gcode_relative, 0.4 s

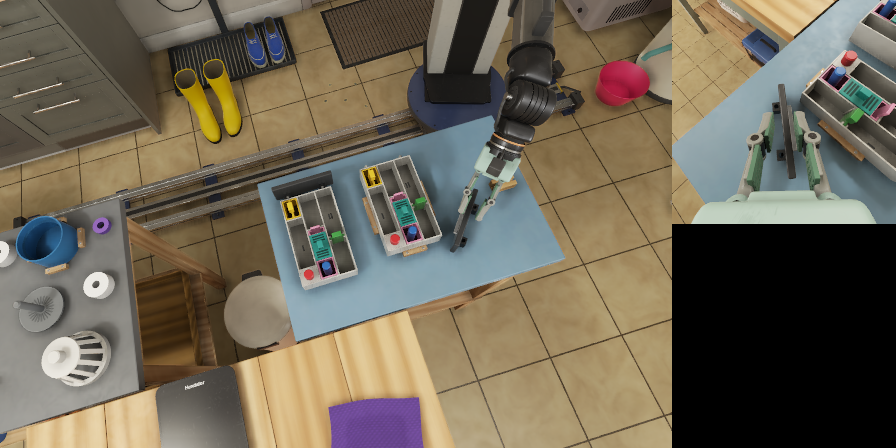R 854 -148 87, 65 -29 -71, -41 -91 0, 25. Base. Camera 1183 -360 882, -34 -9 -94, -7 100 -7

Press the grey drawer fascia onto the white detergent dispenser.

G91 G1 X-9.9 Y1.5 Z-0.3 A-2.5 B-6.0 C3.1 S25.2
